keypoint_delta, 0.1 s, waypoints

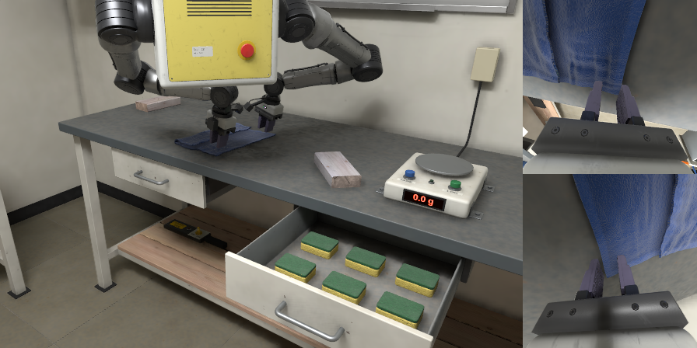R 22 485 1575, -16 97 15, -72 -22 66, 26. L -142 485 1398, -16 98 15, 71 22 -66, 26. Base. Camera 700, 1 40 92, 100 -1 0

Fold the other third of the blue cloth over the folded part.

R505508495521499481520510483 L505509495520499481519509483 B500500500
